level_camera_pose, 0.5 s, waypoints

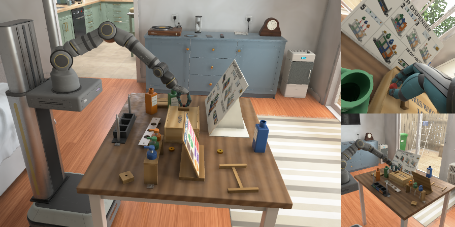R 76 601 1320, 8 100 -2, 96 -8 -27, 14, tips 12 25 105, 20 52 106, 5 52 105. Base. Camera 692, 1 44 90, 100 -1 0
R519650580508600498596492473014t500500500i500500500m500500500 B500500500

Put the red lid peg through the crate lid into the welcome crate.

R519650580508600498596492473030t500492500i500509499m500509500
